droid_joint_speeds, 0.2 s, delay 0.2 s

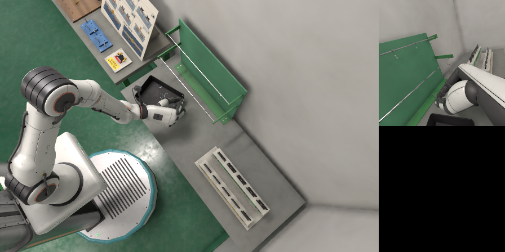R joints -15 41 129 64 -68 75, 673 25 127, 79 21 -57, 29 -95 7, 0, tips 21 52 177, 24 70 178, 9 62 100, -14 58 89, -31 56 80. Torso joints 578. Base. Camera 434 -340 1186, 18 22 -96, 79 -61 0

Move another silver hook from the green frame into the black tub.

[-0.03, -0.13, 0.05, -0.44, 0.45, -0.50, 1.00, 0.000, 0.000, 0.000, 0.000, 0.000, 0.000, 0.000, 0.000, 0.000, 0.000, 0.000, 0.000, 0.000, 0.000, 0.000, 0.000, 0.000, 0.000, 0.00]
